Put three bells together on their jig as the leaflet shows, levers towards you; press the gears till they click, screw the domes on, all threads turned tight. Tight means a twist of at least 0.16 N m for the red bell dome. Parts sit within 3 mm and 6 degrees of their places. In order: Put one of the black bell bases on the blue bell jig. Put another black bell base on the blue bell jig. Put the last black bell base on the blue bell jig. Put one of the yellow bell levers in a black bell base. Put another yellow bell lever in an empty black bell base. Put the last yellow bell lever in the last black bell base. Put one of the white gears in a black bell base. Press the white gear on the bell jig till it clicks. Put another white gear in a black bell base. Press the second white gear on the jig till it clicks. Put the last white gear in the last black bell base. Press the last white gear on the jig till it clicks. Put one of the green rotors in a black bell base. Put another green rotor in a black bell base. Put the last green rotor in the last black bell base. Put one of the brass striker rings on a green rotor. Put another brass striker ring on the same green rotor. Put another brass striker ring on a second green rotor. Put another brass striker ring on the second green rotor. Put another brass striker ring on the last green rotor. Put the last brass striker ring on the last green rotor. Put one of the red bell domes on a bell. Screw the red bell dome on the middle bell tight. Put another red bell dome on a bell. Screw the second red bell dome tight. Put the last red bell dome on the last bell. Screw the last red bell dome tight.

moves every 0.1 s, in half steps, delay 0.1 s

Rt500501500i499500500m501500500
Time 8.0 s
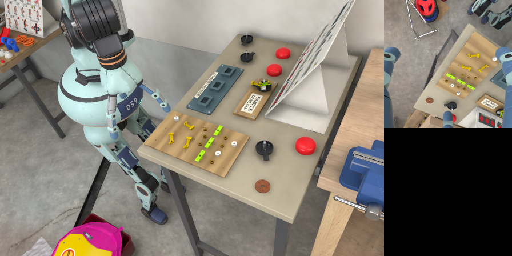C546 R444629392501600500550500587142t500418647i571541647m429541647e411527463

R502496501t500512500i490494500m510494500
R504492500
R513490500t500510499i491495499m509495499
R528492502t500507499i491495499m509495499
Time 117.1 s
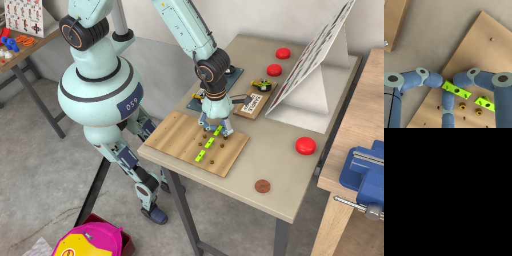C546 R495686423500600501447501415015t500485632i513508633m486508633e451553450

Rt500504500i498499500
Rt500500499i499499499m502499499
Ri498499498m503498498
hold
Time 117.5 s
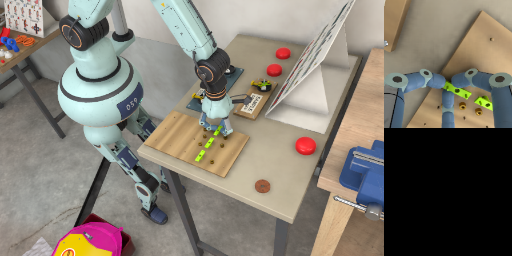C546 R495686423500600501447501415013t500486632i513507633m487507633e451553450

hold
R500494500t500501500m502500499
R500486500
R499482502
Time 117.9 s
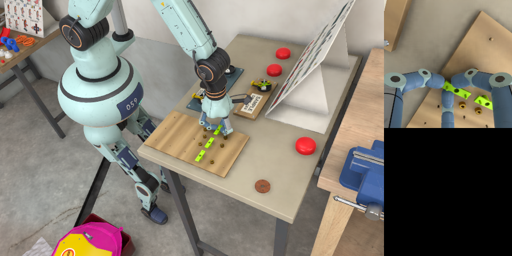C546 R495685423500600501447501415012t500486632i512507632m487507633e450552451

R500478504
R504470520
R508464539
R514462569
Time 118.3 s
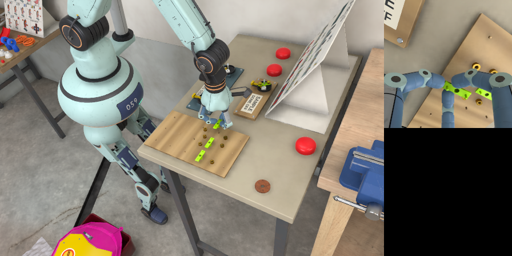C546 R496677430500600501447501415012t500486632i512507632m487507633e448548455

R516466592
R520470607499500502500
R522472615
R522474617
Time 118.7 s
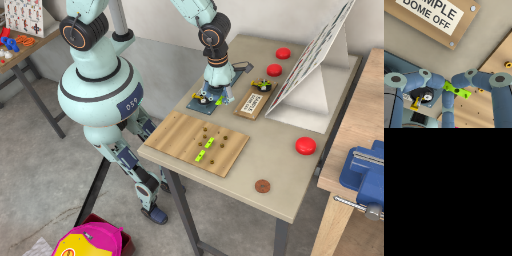C546 R500671450500600500447500415012t500486632i512507632m487507633e446542467

R521478619
R523484618
R522490617
R522500617501502498500m502499498
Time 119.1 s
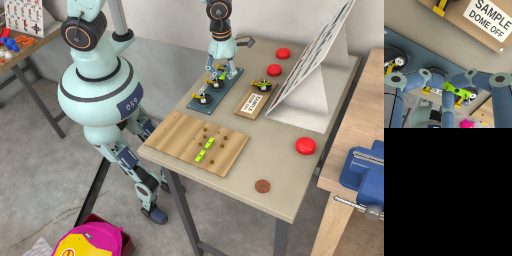C546 R505668480500600500447500415012t500486632i512507632m487507633e446540478

R521510612
R519516594i498500500
R515520574m502499499
R510522545
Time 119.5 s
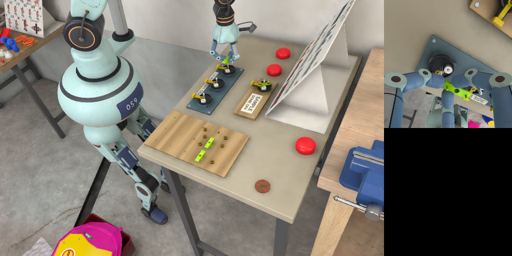C546 R508671498500600500447500415013t500486632i513507633m487507632e451543488

R503522521i498499499
R501514507
hold
hold
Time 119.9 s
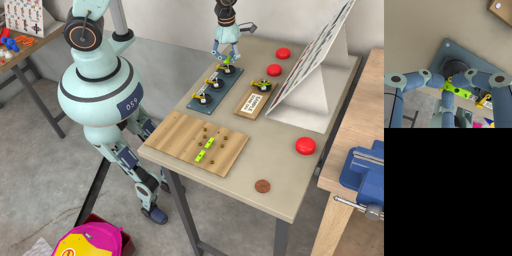C546 R509674501500600500447500415013t500486632i513507633m487507632e453544489

hold
R499502497
R499506497502498501500
R501510498i498499498
R501512498
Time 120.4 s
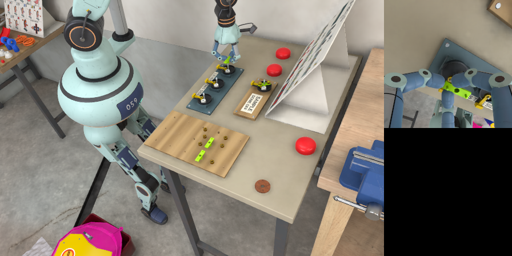C546 R509675500500600501447501415012t500486632i513507633m487507632e454545489

R500512500
R500512500
R500512500
R500510500
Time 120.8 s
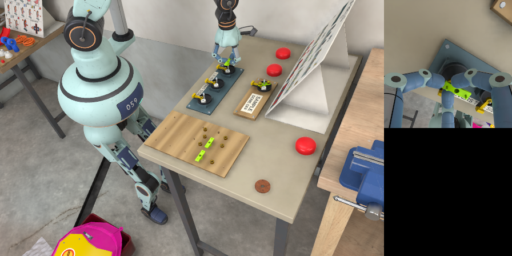C546 R509678500500600501448501415012t500486632i512507632m487507632e455546489

R500510500
R500512500
R500512500
R500512500t500501499
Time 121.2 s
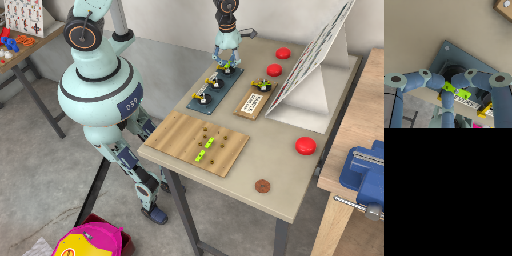C546 R509680500500600501447501415012t500486632i512507632m487507632e457548489

R500510500
hold
Rm501500500
R500500500
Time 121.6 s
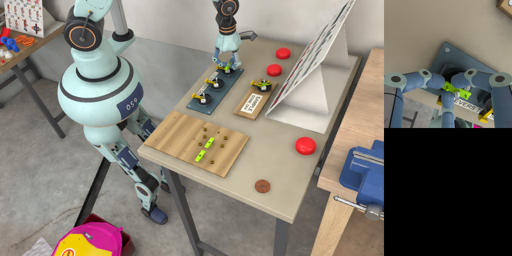C546 R509681500500600501447501415012t500486632i512507632m487507632e457548489

hold
Ri499500500
Rm501500500
Rt500499500i501501500m499501500
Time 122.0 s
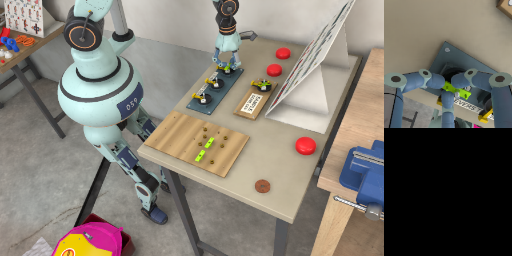C546 R509681500500600501447501415013t500486632i513507632m487507633e457549489

Rt500496500i503502500m497502500
hold
hold
hold
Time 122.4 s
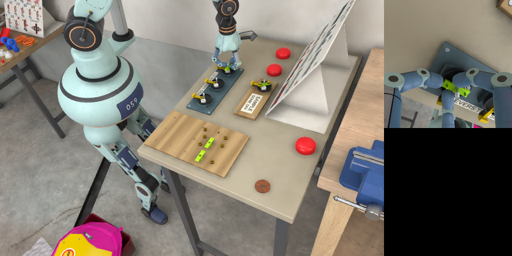C546 R509681500500600501447501415020t500482632i515509632m484509633e457549489

Rt500499501
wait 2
R500492500
R500484500
R500478500
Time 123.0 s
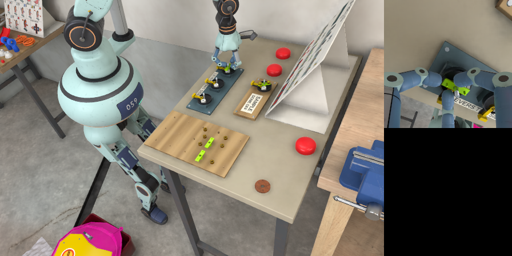C546 R509680500500600501447501415020t500481633i515509632m484509633e456547489

R498476499
R498470495500496500500
R495464487500490500500
R487468458500470500500
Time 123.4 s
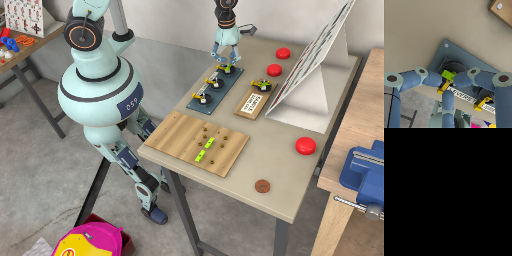C546 R508673499500600501451501413020t500481633i515509632m484509633e452544488

R478476430500448500500
R472482407500424500500
R467486393500408500500
R464492385500398500500
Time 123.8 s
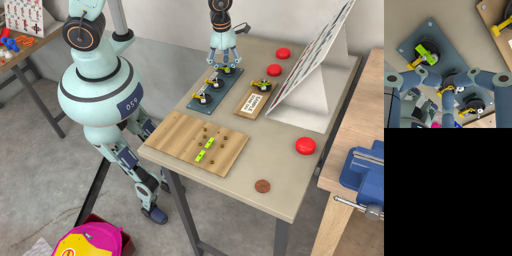C546 R502669479501600501502501400020t500481633i515509632m484509633e445539479

R466496386498398499500
R466500386497396501500
R464502385497396501500
R464506385500396500500
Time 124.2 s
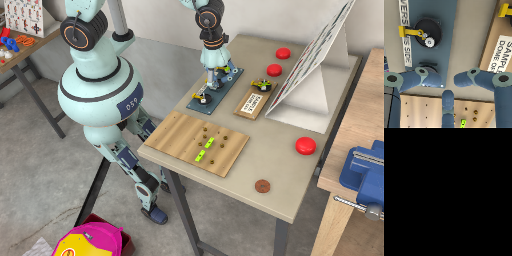C546 R494668451501600501578500438020t500481633i515509632m484509633e441538469

R466508386500398500500
R468510387498398499500
R466510386498396499500
R465512383497396501500
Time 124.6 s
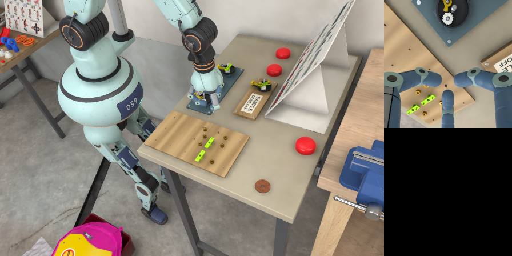C546 R486670425501600501599499511020t500481633i515509632m484509633e439540458

R466514386497398501500
R469518390498400499500
R470520392498404499500
R473522409498424499500
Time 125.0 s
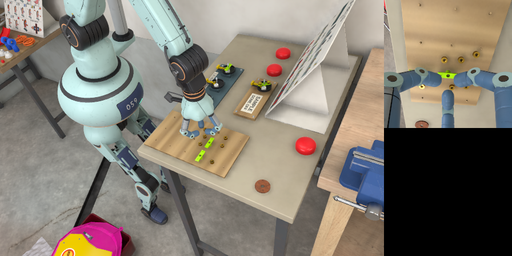C546 R480674404501600501572499569020t500481633i515509632m484509633e438546445

R478524430497450501500
R488524456497474501500
R497522479498490499500
R499512493
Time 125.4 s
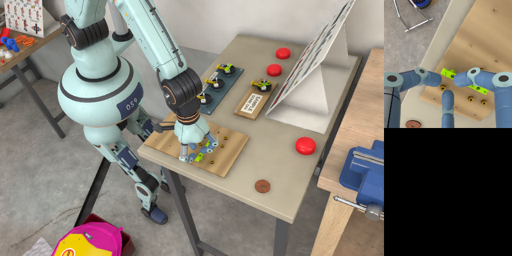C546 R477679393501600501553499585020t500481633i515509632m484509633e439551438

hold
R500500500
hold
R500504500
R500516500501500503500
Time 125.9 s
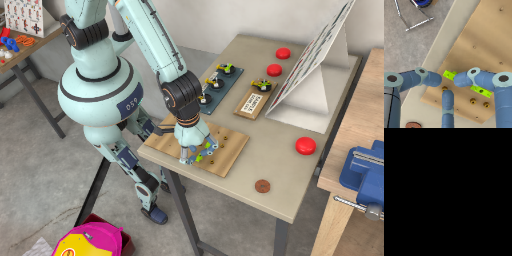C546 R477679393501600500553499585020t500481633i515509632m484509633e439551438

R501528498501502503500
R501532498
R500526500
R500514500
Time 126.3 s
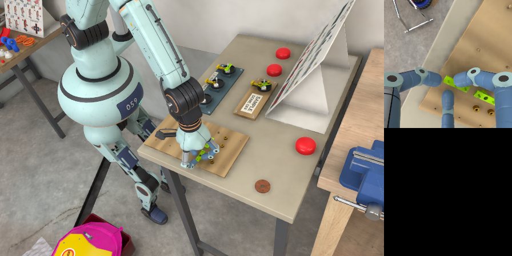C546 R477685393499600501554500584020t500481633i515509632m484509633e441555435

hold
hold
Rt500505500i496498500m505497500
hold
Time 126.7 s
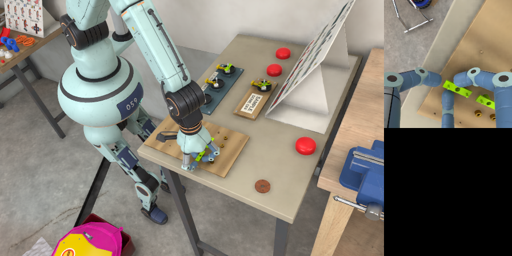C546 R477686393500600501554500584020t500482633i515509632m484509633e442556435

Rt500505500i496498500
Rt500505500i500501500m501500500
Rt500500499i499500500m502500499
Rt500500499i497498498m504498498
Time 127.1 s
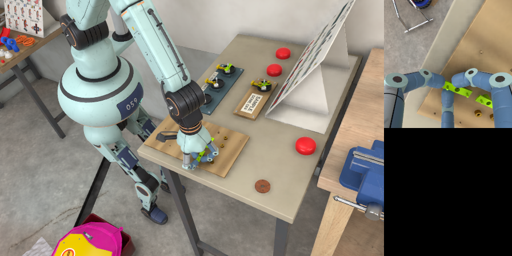C546 R477686393500600501554500584012t500488633i513508633m487507633e442556435

hold
Rm503498498
Ri497499498
Rt500501499
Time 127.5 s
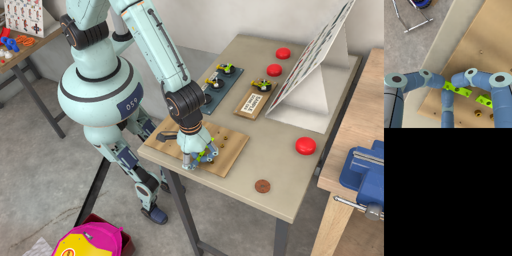C546 R477686393500600501554500584012t500486633i513507633m488506633e442556435

hold
hold
R500494500i497500499
R499486502
